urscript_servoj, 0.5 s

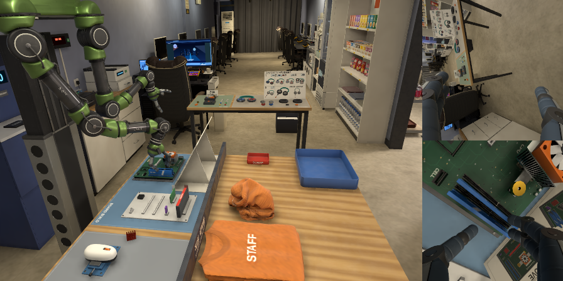R joints -46 19 62 1 -109 -1, 398 118 900, 11 17 -98, 68 71 20, 45, tips 0 -31 145, 12 31 147, -12 31 147. L joints 66 -6 123 0 -106 -1, 265 636 1122, 32 71 -62, -25 -57 -78, 126, tips 0 75 145, 12 -74 147, -12 -74 147. Torso joints 828. Base. Camera 939 -1167 1624, -18 90 -39, 98 18 -5
servoj([-0.8010, 0.3275, 1.0764, 0.0238, -1.8997, -0.0220]) # right
rq_move(165) # right
set_thumb([0.000, -0.031, 0.145]) # right
set_index([0.012, 0.031, 0.147]) # right
set_middle([-0.012, 0.031, 0.147]) # right
servoj([1.1583, -0.1027, 2.1508, 0.0054, -1.8431, -0.0108]) # left
rq_move(0) # left
set_thumb([0.000, 0.075, 0.145]) # left
set_index([0.012, -0.074, 0.147]) # left
set_middle([-0.012, -0.074, 0.147]) # left
set_torso([0.828])
set_base([0.000, 0.000, 0.0000])

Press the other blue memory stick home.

servoj([-0.7612, 0.3915, 0.9768, 0.2301, -1.8868, 0.3798]) # right
rq_move(164) # right
set_thumb([0.000, -0.031, 0.146]) # right
set_middle([-0.012, 0.030, 0.146]) # right
set_base([0.000, 0.000, -0.0002])
